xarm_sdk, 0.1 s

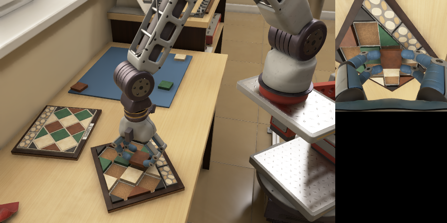R 854 31 35, -1 0 -100, -62 79 1, 40, tips 18 -28 131, 18 28 131, -18 28 130, -18 -28 130. Base. Camera 1085 645 670, -37 -72 -59, -89 46 0
arm.set_servo_cartesian([853.6, 31.2, 35.3, 179.6, -0.1, -141.8])
arm.set_gripper_position(271)
arm.move_thumb(18.2, -28.2, 130.6)
arm.move_index(18.4, 28.0, 130.7)
arm.move_middle(-18.4, 27.9, 130.2)
arm.move_ring(-18.4, -27.5, 130.4)
base.move(0.0, 0.0, 0.0)

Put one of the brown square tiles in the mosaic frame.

arm.set_servo_cartesian([853.3, 31.8, 30.3, 179.7, -0.3, -141.8])
arm.set_gripper_position(171)
arm.move_thumb(18.2, -24.1, 129.2)
arm.move_index(18.4, 21.8, 129.1)
arm.move_middle(-18.4, 22.7, 128.3)
arm.move_ring(-18.4, -22.4, 128.7)
base.move(0.0, -0.1, 0.0)
